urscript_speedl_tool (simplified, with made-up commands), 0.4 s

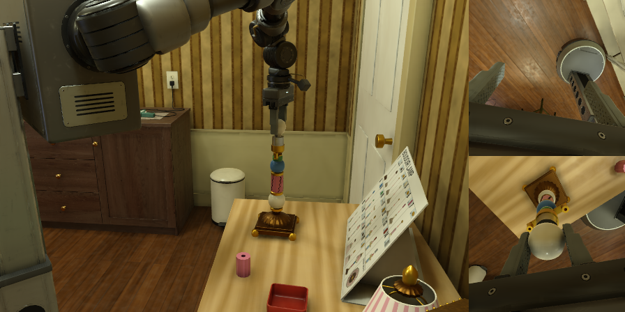R 123 280 1131, 0 100 0, -51 0 -86, 44. L -406 91 1421, 0 100 0, 59 0 -81, 110. Base. Camera 1364, 0 31 95, 100 1 0

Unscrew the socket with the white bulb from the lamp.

right: speedl(in_tool([0.000, 0.000, 0.000, -0.01, 0.00, -2.08]), a=5)
right: rq_move(161)
left: speedl(in_tool([0.000, 0.000, 0.000, 0.00, 0.00, 0.00]), a=5)
left: rq_move(0)
set_base([0.000, 0.000, 0.000])
